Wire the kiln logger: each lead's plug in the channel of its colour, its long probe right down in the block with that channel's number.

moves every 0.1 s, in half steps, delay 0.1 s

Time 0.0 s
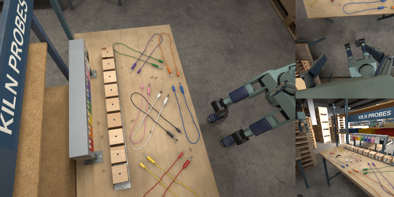C565 R635656310500600500463500593138e701586369

hold
B503499498
B512495493
B525490487
B536486481
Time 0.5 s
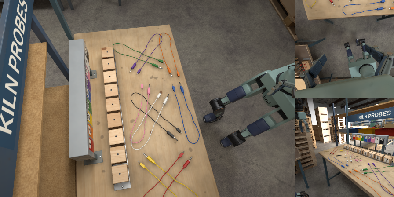C565 R631655311500600500464500593138e699586369

B545482476
B552479471
B556477469
B558476468
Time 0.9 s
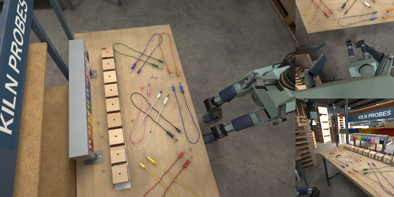C565 R609656317500600500471500596138e678586370

B556476469
B552478471
B546481475
B538485479
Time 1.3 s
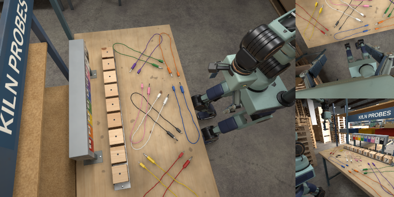C565 R573656330500600500481500598138e651586374

B527489485
B516494491
hold
hold
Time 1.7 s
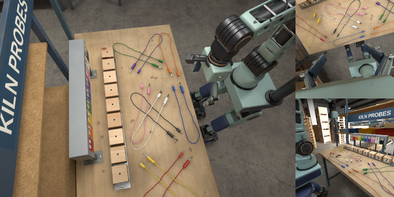C565 R560656336500600499485501599138e637586378

hold
hold
hold
hold
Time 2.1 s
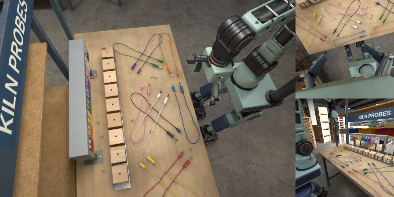C565 R561656335500600500485500599138e638586378

hold
R500492500e500492500
R500476500e500476500
R500462500e500462500
R500460500e500458500
R500466500e500464500
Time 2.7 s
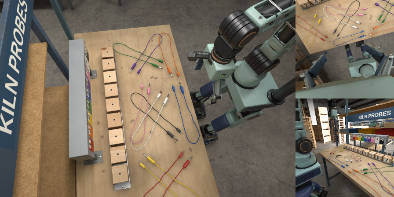C565 R561651335500600500485500599138e638582378

R500480500e500478500
R500494500
hold
hold
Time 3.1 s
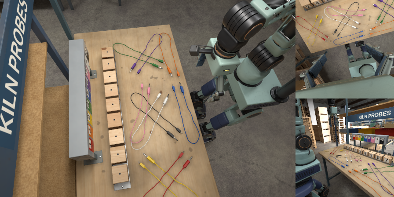C565 R561646335500600500485500599138e637577378

hold
E503502
E517515
E536533
E546543
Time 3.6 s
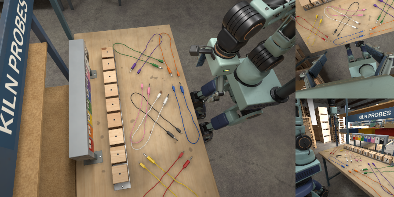C565 R561646335500600500485500599138e637577378

E538535
hold
hold
hold
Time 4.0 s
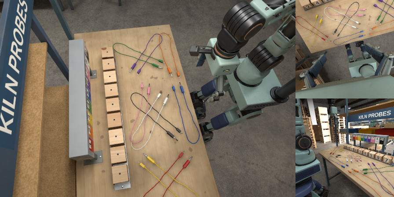C565 R561646335500600500485500599138e637577378

hold
hold
hold
R492514506500494496500
R481532513502484492500
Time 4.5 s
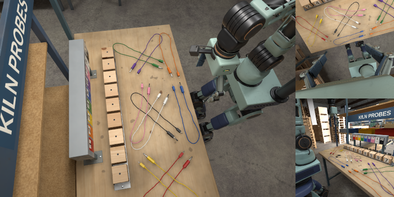C565 R561646335500600500484500599138e637577378

R463558522503472486500
R451580530507464482500
R442600539509454478500
R436608541511448476494
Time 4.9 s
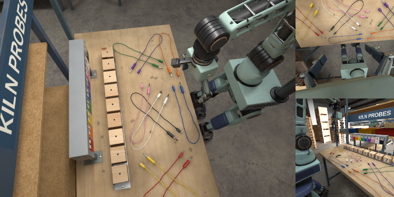C565 R552660341512599505462500592138e626578373

R434614543515446477500
R434616543519446479473
R436614541521446481500
R436612539521446485460
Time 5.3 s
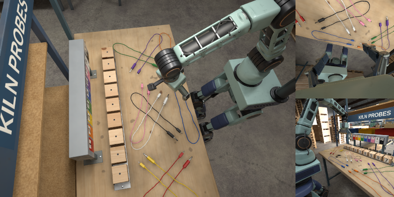C565 R538685350524594524429501570121e601588365

R436616541523446487462
R436614539524446489460
R438612537524448493460
R443612534524450495460
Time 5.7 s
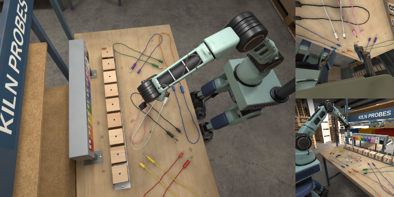C565 R524710359520585548407501536065e581605356

R455600528520458497474
R467586519514470501486
R480562511508482504500
R492540502
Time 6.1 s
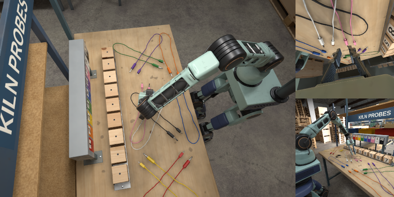C565 R515731365508577563401501511030e572620348

R498518498500496502500
R498504500
hold
hold
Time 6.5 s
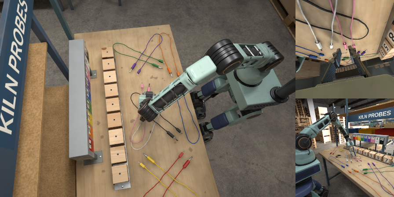C565 R515735365505576564400500508030e571623347

hold
R501508514500502500500
R499520528
R500532540
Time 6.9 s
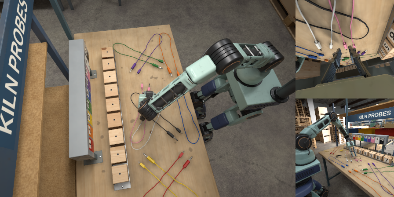C565 R515736367506577564400500509030e571623347

R500536542
R501538532
R501536518
R500524506
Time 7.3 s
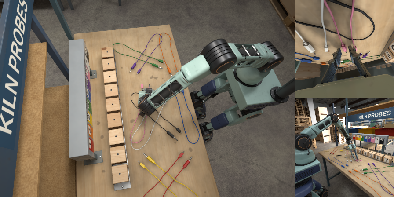C565 R515744375506577564400500509030e568626349

R500514502
R500510500
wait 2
R500510500498500500490
R500510500498500500490
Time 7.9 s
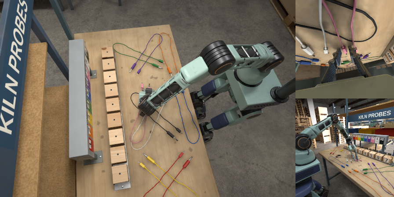C565 R514745375506576564400500509030e567628349

R500510500500500500490
R500510500500500500474
hold
hold
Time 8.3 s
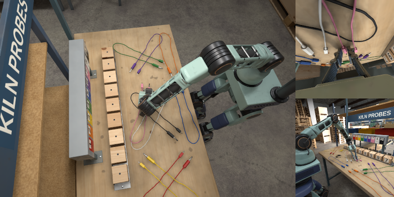C565 R515745375506576565400500509018e567628349

hold
hold
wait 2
R498494500
R498478500498500500500
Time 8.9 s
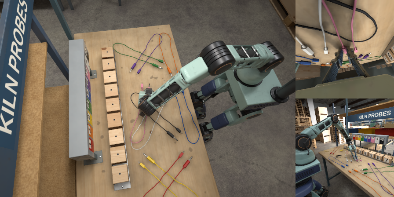C565 R515745375506576565400500509016e567628349

R498446500
R498420502496504500500
R491400514488510501500
R483394531478520503500
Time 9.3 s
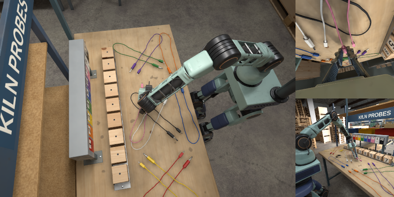C565 R514735375506577563401499510016e570621352

R470392549466530507500
R461392562456540510500
R457392572449546516500
R455394576447548524500
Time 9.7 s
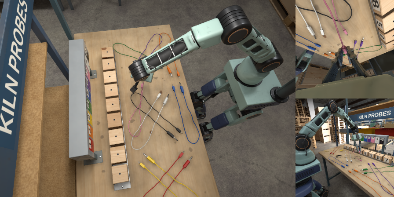C565 R509714383512588545404499527016e576607370

R457396576449548530500
R455400578451548534500
R453420580456548538500
R451444582458548542500
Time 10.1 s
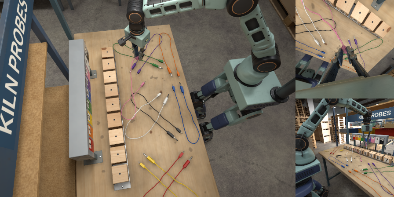C565 R499689401500600500422500563016e584599391

R448480586462548546500
R442510595466550552500
R438536597472550553500
R434548595478548553500
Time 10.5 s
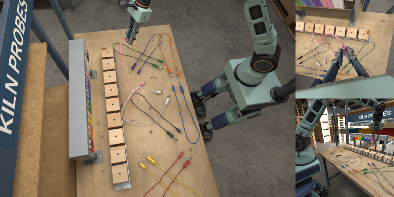C565 R487682420463590478450500587016e592596406

R425550577486542547500
R418548556492534536500
R415552528495522524500
R418556508499512514500
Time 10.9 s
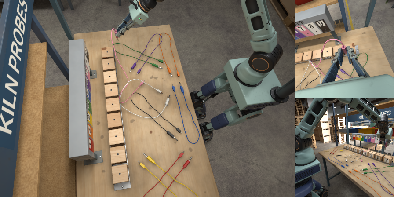C565 R471692437429569485479500598016e594603421

R436566495
R457570488
R480568491
R492560494
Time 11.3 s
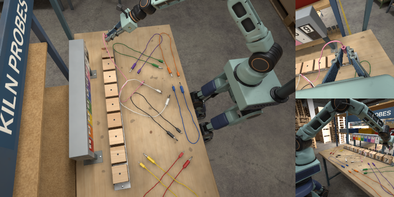C565 R457705438425565488485500599016e584616427

R498544496
R500528496
R502512496
R502504498
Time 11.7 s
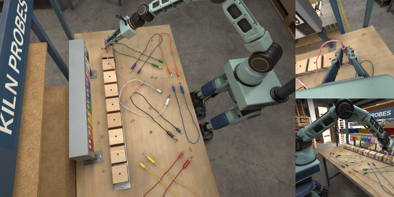C565 R456714438424564488485500599016e582623431

hold
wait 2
R498502498
R496506498
R496510496
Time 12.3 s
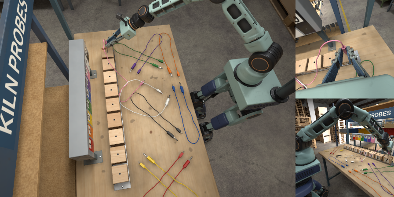C565 R456715437425565488484500599016e582623431

R496512496
R496514496
R498516498
R500514500
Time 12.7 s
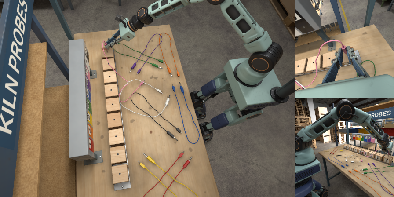C565 R455717437425565488484500599016e581625431

R500510500
R500506500
hold
hold
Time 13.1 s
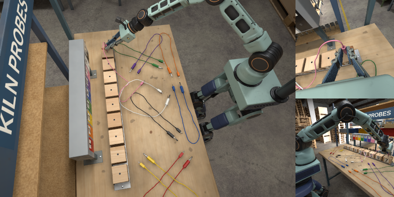C565 R455720437425565488484500599016e580627432

R500514500
R498528500
R496540500
R494546500
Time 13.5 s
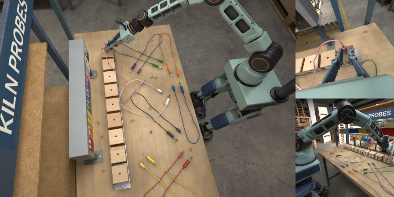C565 R455721437424564488484500599016e580629433

R496550500
R494540498
hold
R496530498500500496500
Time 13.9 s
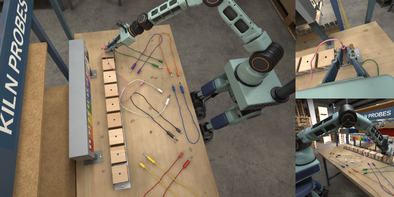C565 R454725437423563488484500599016e580633436

hold
hold
R498522500
R500512500
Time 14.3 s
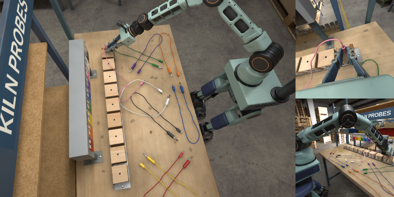C565 R454725437423563488484500599016e580633437

R502504500
R502496500
R504494500
hold
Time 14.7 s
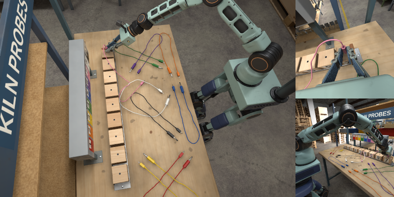C565 R454725437424564488484500599016e580632436

hold
R502494500
hold
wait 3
R504494500500500500510
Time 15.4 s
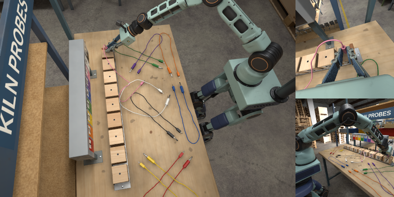C565 R455725437424564488484500599016e580631435

hold
R510490502500500500510
R518488503e514480501
R532474505
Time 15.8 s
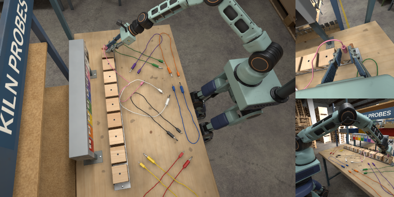C565 R456724437424564488484500599028e581630435

R548458508
R562442509
R574430507500500498500
R578428493500502494503
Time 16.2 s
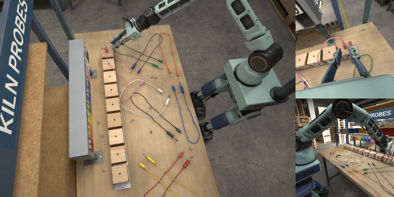C565 R466716438424564488485500599028e590621438

R575436471501506486500
R566454447501510478500
R553472426501514472500e492416356
R547484418503518468500e486436350
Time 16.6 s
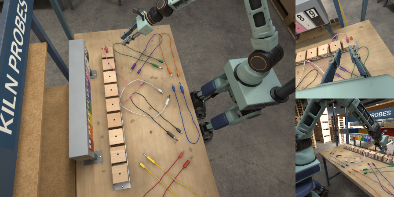C565 R482702433430571492489500599031e600600424

R542490416503518468500e488456360
R540490412501518468500e493472378
R540492410499520466500e496484398
R544494400498522462500e494492406
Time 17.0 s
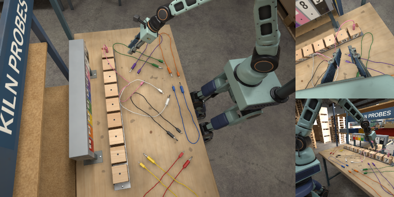C565 R491700415446584500502501600031e598590396

R547496392496524458500
R551498384494524456500
R551504386494526456500
R549514386492526458500
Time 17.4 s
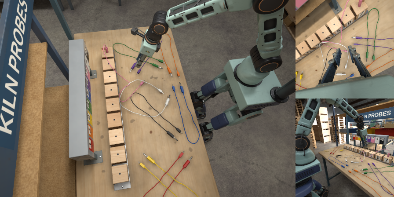C565 R502699392474596504519501598031e596589379

R549526384488524458500
R549538390484524459500
R549548392482524459500
R549552392482524461500
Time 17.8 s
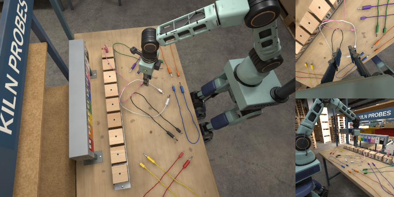C565 R513704368504600498537500593031e588595370

R549554392480524461500
R549554392476524463500
R550554396476524465500
R548554402477524467500
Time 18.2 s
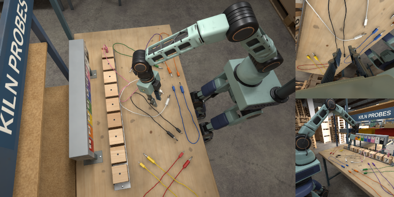C565 R522714347528594484551500586031e577606366

R542558412477522471500
R533558431479518479500
R524552451485512487500
R513542473492506492500
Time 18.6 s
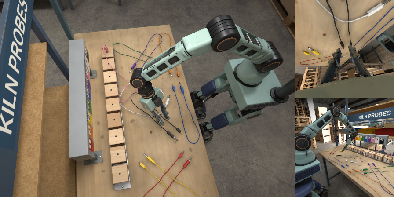C565 R533727325545580461566499575031e569617365

R506530490
R500514498498502500500
R500504500
hold
